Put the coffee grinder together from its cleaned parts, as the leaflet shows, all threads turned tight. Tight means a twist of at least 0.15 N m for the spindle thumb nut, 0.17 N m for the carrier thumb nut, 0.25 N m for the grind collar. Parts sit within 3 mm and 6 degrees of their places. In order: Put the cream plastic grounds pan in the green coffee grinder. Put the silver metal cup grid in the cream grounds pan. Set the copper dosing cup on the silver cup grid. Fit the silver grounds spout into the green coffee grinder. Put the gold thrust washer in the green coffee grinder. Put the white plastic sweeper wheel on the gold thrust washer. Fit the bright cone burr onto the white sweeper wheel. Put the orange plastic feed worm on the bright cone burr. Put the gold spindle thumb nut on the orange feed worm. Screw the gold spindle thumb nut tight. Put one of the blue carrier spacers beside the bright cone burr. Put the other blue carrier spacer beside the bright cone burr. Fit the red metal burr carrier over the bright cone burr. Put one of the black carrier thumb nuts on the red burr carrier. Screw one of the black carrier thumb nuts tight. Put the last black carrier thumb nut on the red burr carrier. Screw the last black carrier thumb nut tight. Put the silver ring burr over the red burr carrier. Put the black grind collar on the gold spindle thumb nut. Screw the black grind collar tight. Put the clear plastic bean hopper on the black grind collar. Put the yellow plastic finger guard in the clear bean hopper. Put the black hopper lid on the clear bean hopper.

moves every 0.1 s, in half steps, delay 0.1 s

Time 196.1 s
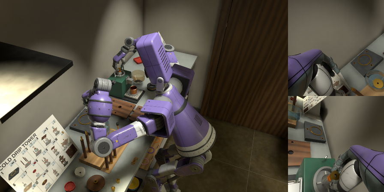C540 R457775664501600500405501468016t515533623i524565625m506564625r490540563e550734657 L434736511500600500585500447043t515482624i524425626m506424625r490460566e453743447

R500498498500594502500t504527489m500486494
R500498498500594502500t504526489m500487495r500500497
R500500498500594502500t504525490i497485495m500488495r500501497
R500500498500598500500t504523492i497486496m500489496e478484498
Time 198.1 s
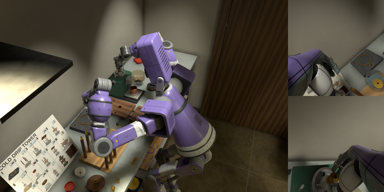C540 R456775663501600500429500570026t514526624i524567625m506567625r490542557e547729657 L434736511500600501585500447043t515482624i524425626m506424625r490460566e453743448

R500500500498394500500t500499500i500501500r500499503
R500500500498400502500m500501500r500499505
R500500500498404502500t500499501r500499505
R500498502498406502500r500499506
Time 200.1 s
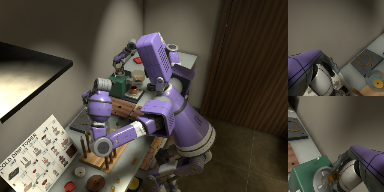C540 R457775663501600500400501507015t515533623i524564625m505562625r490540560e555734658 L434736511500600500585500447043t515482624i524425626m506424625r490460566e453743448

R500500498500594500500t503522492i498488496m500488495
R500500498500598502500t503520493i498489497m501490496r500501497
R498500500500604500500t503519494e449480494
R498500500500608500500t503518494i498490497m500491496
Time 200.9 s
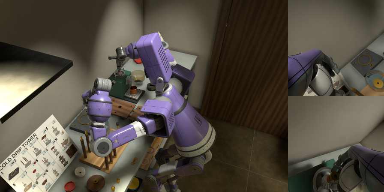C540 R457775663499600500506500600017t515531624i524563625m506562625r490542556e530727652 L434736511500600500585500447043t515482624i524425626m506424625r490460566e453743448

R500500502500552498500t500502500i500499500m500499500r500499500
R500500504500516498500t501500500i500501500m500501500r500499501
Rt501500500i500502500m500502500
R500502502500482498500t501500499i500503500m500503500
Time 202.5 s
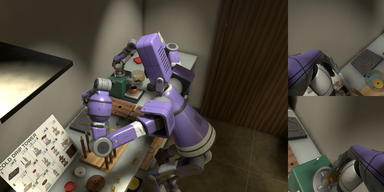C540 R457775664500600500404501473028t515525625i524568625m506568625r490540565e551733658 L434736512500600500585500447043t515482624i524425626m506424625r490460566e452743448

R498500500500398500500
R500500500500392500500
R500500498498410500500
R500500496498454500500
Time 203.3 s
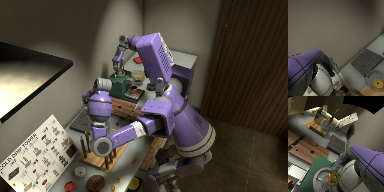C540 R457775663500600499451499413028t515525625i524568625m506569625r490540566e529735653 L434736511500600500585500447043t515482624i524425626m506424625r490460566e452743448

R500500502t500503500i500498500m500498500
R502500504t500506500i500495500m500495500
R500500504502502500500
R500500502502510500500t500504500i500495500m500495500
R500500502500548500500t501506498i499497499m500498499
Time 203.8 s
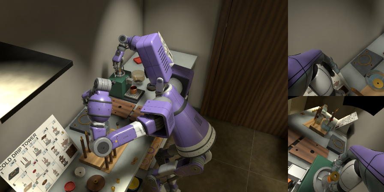C540 R457775664500600500450500413020t515530625i524565626m506565625r490540566e530735653 L434736511500600500585500447043t515482624i524425626m506424625r490460566e452743448

R502502502500588500500t502518493i499492497m500493496r500501498
R504500500500604500500t503527489i498487496m499489495r500500497e608498521
R502498498500602502500i498486495m499489495
R500498496498600502500t505527488i497483494m499487494r500500497
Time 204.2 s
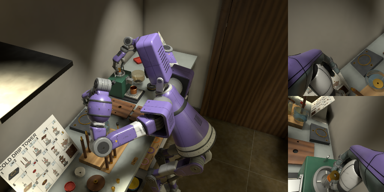C540 R457775664501600501405501469016t514533623i524565625m506563624r490540563e550735658 L434736512500600500585500447043t515482624i524425626m506424625r490460566e453743448

R500498496498594502500t505527489m500488495r500500497
R500498498500592502500t506526489i497485495m500489495e520488498
R498498498500594502500t506525490m500490496r500500497
R498498498500596500500t506523491i498487496m500491497
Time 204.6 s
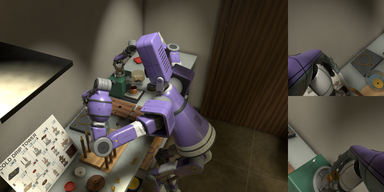C540 R457775664500600500407500537015t514533624i524565625m506562624r490540560e555733658 L434736511500600500585500447043t515482624i524425626m506424625r490460566e453743448

R498498498500604500500t505522492m500492497r500501497e449478494
R496498498502608500500t504521492i498488496m500493497
R496498498502610500500t504519493m500494497r500501498
R496498500502612498500t504518494i498489497r500501499e402482476
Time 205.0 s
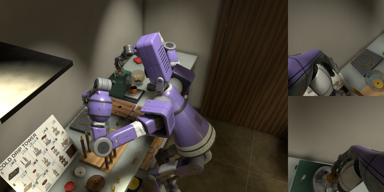C540 R457775663499600499462501593016t514532624i524564625m506563624r490541557e541729656 L434736511500600500585500447043t515482624i524425626m506424625r490460566e453743448

R496498502502612498500i498490497m500494498
R496498502502602498500t503513496i499493498m500496498e407484464
R498498502502562498500t501504499i500499500m500499500
R500498504t501500500i500502500m500501500r500499500
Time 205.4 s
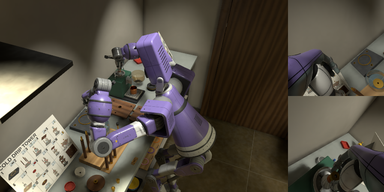C540 R456775663499600500526500597017t513531624i524563625m506563624r490542556e524727650 L434736511500600500585500447043t515482624i524425626m506424625r490460566e453743448

Rt501499500i500503500m500501500
R500500502500488498500t502500500i500503500m500502500
R500500502500448498500t502500499i500504500m500503500
R500500502500410500500t502499499i500502500e579502530
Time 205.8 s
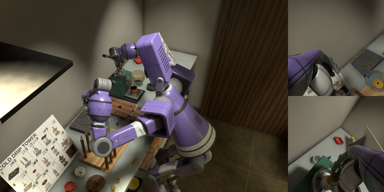C540 R456775663500600500522500598022t513528624i524566625m506565625r490541556e527727651 L434736511500600500585500447043t515482624i524425626m506424625r490460566e453743448

R502500502500390500500i500501500
R502500500500390500500i500499500
R502502500498388500500e586518517
R502500500498390500500t499501500
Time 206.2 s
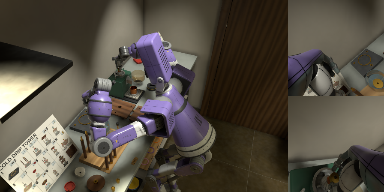C540 R456775663500600500445500583025t514527623i524567625m506566625r490541556e547730657 L434736511500600500585500447043t515482624i524425626m506424625r490460566e453743448

R502498500500396500500
R500500502500402500500t500499500i500501500r500500503
R498500502498402502500t501498500m500501500r500499505
R498500500498404502500t501498501r500500507e492502499
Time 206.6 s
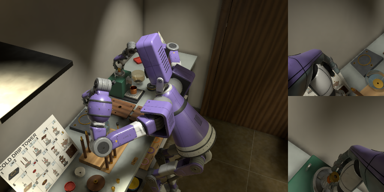C540 R457775664501600501402501522025t514527623i524567625m506567625r490541558e554733658 L434736511500600501585500447043t515482624i524425626m506424625r490460566e452743448

R500500500498404500500m500502501r500499506
R500498500500404500500r500500504e444516497 Le500502500
R500500500498400500500r500500503
R500502500498394500500
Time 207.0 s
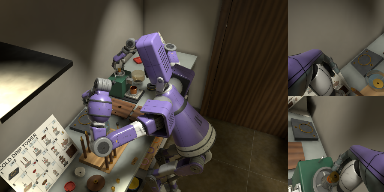C540 R457775664500600500418501443028t514525624i524568625m506568625r490540565e543735657 L434736511500600500585500447043t515482624i524425626m506424625r490460566e453743448

R498500500500404500500t501504500i500497500m501496500r500500501
R500500500500446500500t501506500i500496500m501495500
Rm500495500
Rt500504500i500496500m500496500
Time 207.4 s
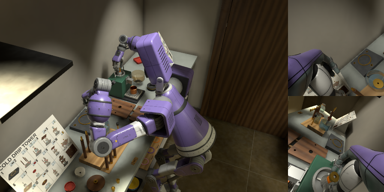C540 R456775664499600500451499413021t515529625i524565625m507565626r490540566e529736653 L434736511500600500585500447043t515482624i524425626m506424625r490460566e453743448

R502500502502514498500t501508498i499497499m499496498r500500499
R500502502502556498500t502520493i498491497m499490495r500500497e568496520
R502502502500594500500t504528488i498487495m499486493
R504500500500606502500t503525490m500489495r500500497
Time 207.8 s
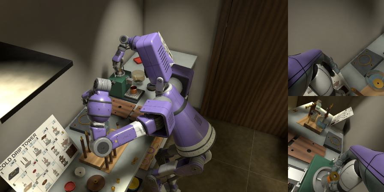C540 R457775664501600501429501430017t515532624i524565625m506562624r490540564e541736656 L434736511500600500585500447043t515482624i524425626m506424625r490460566e452744448

R502498498500602502500t504526489i498484495m500487495r500500497
R502498496498596502500
R500498496498596502500r500500497e540490499
R500500496500596502500t505523491i497486495m500488495r500500497
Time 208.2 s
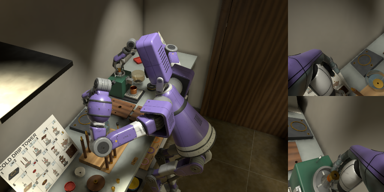C540 R457775664501600500400501498015t514533623i525564625m506562625r490540561e554734658 L434736512500600500585500447043t515482624i524425626m506424625r490460566e452744448

R500500496500594502500t505521492i497487496m500490496
R498500496500600500500t504518494i498490497m500492497r500501497e470482497
R498500496500606500500t504516494i498491497
R498500498502610500500t503515495i498490497m500493497
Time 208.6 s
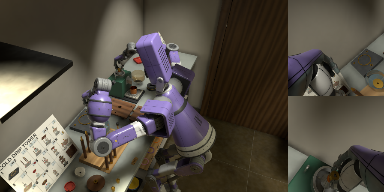C540 R457775663500600499431501572016t514532624i524564625m506562625r490541557e549731657 L434736512500600500585500447043t515482624i524425626m506424625r490460566e452744449

R496500498502612500500r500501499
R496498498502614500500t503517494e402478474
R496500500502612500500t504520493i498489497m500492497r500502499
R496500500502594500500t503512496i499493498m500495498r500501500e415488467
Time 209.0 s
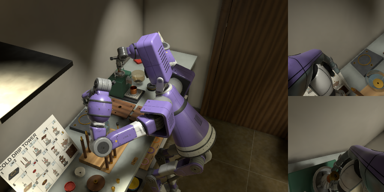C540 R457775663500600499496501600016t514531624i523564625m506562625r490542556e530728652 L434736511500600500585500447043t515482624i524425626m506424625r490460566e453743448

R496498502502554500500t501502500i500499500m500499500r500499500
R498498504t500499500i500501500m500501500
Rt501499500i500502500m500502500
R498500502500482500500t501499500i500503500m500503500
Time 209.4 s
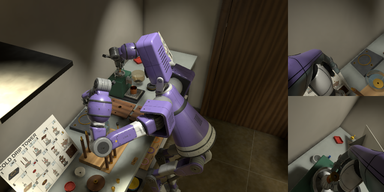C540 R457775663500600500529500596021t513528624i523564625m506563625r490542556e524727650 L434736511500600500585500447043t515482624i524425626m506424625r490460566e453743448

R498500502500440500500t501499500i500504500m500503500e552496520
R500500502500404500500i500502500m500503500
R502500500500390500500t501499499
R502498500500390500500i500499500m500501500e596516524
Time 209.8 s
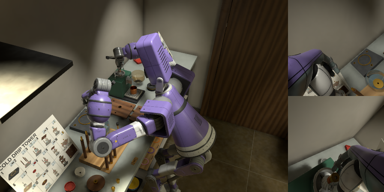C540 R456775664500600500479500598025t514526624i524567625m506566625r490542556e539729655 L434736511500600501585500447043t515482624i524425626m506424625r490460566e452744449

R500500500500390500500
R500500500500390502500t500499500i500500501m500501500r500499504
R500500500498396502500t500499501i500501500r500499505
R500498502498400502500r500499508
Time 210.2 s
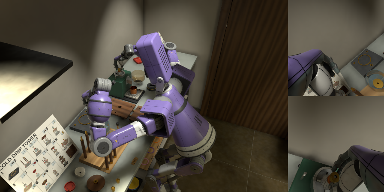C540 R457775663501600501414501552026t514526623i524567626m506567625r490541558e553733658 L434736511500600500585500447043t515482624i524425626m506424625r490460566e453743448

R500498502498406502500i500501500e506506500
R498498500498408502500m500501500r500500504
R498498500498406502500r500500502
R500502500500404500500
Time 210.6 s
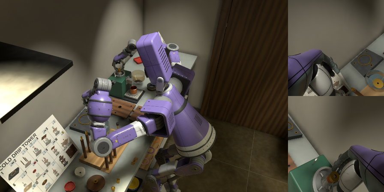C540 R457775663500600500401500483028t514525624i524568626m506568625r490540565e551734658 L434736511500600500585500447043t515482624i524425626m506424625r490460566e453743448

R500500500500418500500r500500501
R498500498498456502500
hold
hold
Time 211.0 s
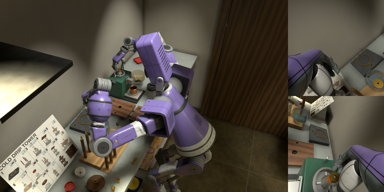C540 R456775663499600499420499441028t514525624i524568626m506568625r490540566e543736657 L434736511500600500585500447043t515482624i524425626m506424625r490460566e453743448

hold
hold
R502500502t501503500i500497500m500499500
R504500504502502498500t501505500i500494500m500496500
hold
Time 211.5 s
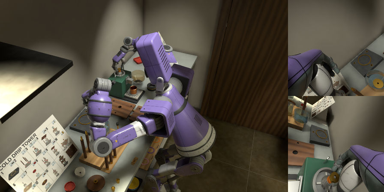C540 R457775664500600500419500441024t515527624i524566626m506567625r490540566e543735657 L434736511500600500585500447043t515482624i524425626m506424625r490460566e453743448

R500500500500508500500t500504500i500498500m500496500
R500500500500542500500t500502499i500497499m500499500
R502500500500580500500t501511497i499493498m500496499r500500498
R502500500500596502500t502519494i498489497m500492497r500500497
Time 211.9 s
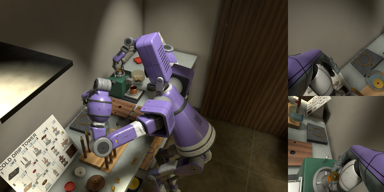C540 R457775664501600500408501460020t515530624i524565626m506565625r490540566e550735658 L434736511500600500585500447043t515482624i524425626m506424625r490460566e453743448

R502500500500594502500t503524491i497485495m499489495
R500500498500592500500t504525490i497484494m499488494r500500497
R500500498500592500500r500500497
R500500500500598500500t503523491i498485495m500489496e476484496
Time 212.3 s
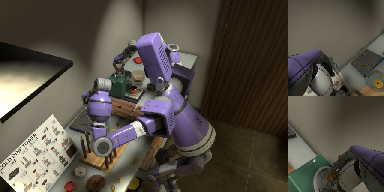C540 R457775663501600500404501530016t515533624i524564625m505563624r490540562e554734658 L434736511500600500585500447043t515482624i524425626m506424625r490460566e453743448

R498500500500602500500t503522491m500490496r500500497
R498498500500608500500t503521492
R498500500500612500500t503520492i498487495m500491496r500501497e416482485
R498500500502614500500t502518494i498488496m500492497
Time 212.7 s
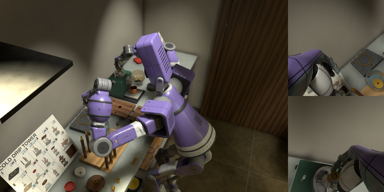C540 R457775663500600499453501588016t515532624i524563625m506563624r490540559e541730656 L434736511500600500585500447043t515482624i524425626m506424625r490460566e452744448

R498500500502612500500t502518494i498489497m500494497r500501498e397486468
R498500500500602500500t502513496i498493498m500496498e409486465
R498498502500560498500t501504499i499498499m500499499r500500501e450484476
R500500504500518498500t501500500i500501500m500501500
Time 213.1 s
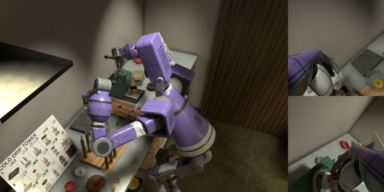C540 R456775663499600500526500597017t514531624i524563625m506563624r490542557e524727650 L434736511500600500585500447043t515482624i524425626m506424625r490460566e453743448

Rt501499500i500502500m500501500e496490496
R500500502500488500500t501500499i500503500m500502500
R500500502498448500500t501500499i500503500m500503500e544490516
R500502502498410500500t501499499i500503500
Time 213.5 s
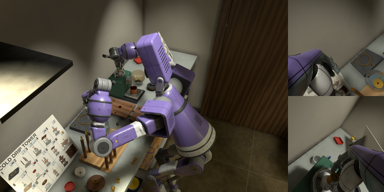C540 R456775664500600500513500599023t514527624i524565625m506565624r490541558e528725651 L434736511500600500585500447043t515482624i524425626m506424625r490460566e452744448

R502502500498392500500m500501500
R502500500500388500500
R500500500500388500500
R500500498498390500500
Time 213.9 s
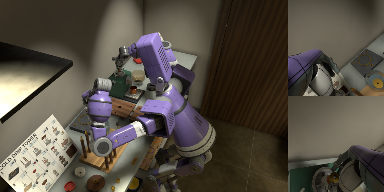C540 R457775664501600500445500584025t515526623i524567625m506566624r490541558e547730657 L434736512500600500585500447043t515482624i524425626m506424625r490460566e453744448

R500500498498394502500
R500500500498400502500t500499501i500501500m500501501r500499503
R500500502498404502500r500499505e512506499
R498498502498404502500m500502501r500499506
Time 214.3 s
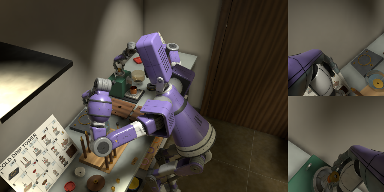C540 R457775663501600500402501522026t515526624i524568625m506567625r490541560e554733658 L434736511500600500585500447043t515482624i524425626m506424625r490460566e452744448

R498498500498404502500r500500505
R498500500498402500500
R498500500498398500500
R498500500500394502500r500500501
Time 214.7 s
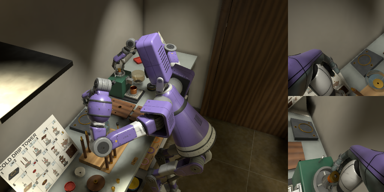C540 R457775664501600500418501443028t515525624i524568625m506568625r490540565e543735657 L434736512500600500585500447043t515482624i524425626m506424625r490460566e452744448

R498500498500402502500
R500500498498442500500
R500500498
hold
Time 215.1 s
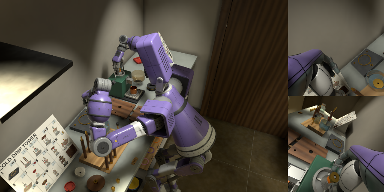C540 R456775663499600499451499413028t515525624i524568625m506568625r490540566e529736653 L434736511500600500585500447043t515482624i524425626m506424625r490460566e452744449

hold
hold
R500500502t500501500i499499500m500499500
R502500506502500500500t500505500i499495500m500495500
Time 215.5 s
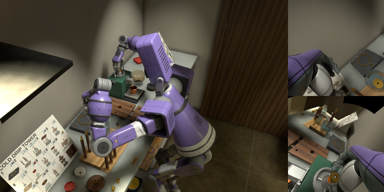C540 R456775663500600499451499413028t515526624i524568625m506568625r490540566e529735653 L434736511500600500585500447043t515482624i524425626m506424625r490460566e452744448

hold
R500500502500502500500t500504500i500495500m500495500
Rt500504500i500501500m501500500
R502500502500504500500
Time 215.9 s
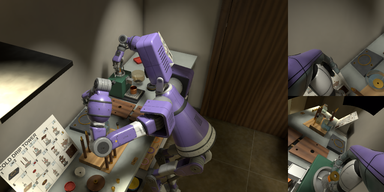C540 R457775664500600500450500413020t515530624i524565626m506565626r490540566e529735653 L434736511500600500585500447043t515482624i524425626m506424625r490460566e452744448

R502500500500520500500t501510497i499493498m500493497r500500499
R502500500500538500500t502520492i498485495m499486494r500500497e549496516
R502500500500548500500t502521492i498485496m499486494
R502500500500548500500t503523491i498485495m499486494r500500497
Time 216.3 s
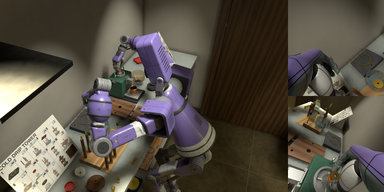C540 R457775664500600500435500424016t515533624i524564625m506564625r490540564e537735656 L434736511500600500585500447043t515482624i524425626m506424625r490460566e452744448

R500500500500548500500t504526490i498484495m499485494r500500497
R500500500500548502500t505529487i497483494m499484493
R502500500500548502500r500500497
R502500502498544500500i497484494r500500497
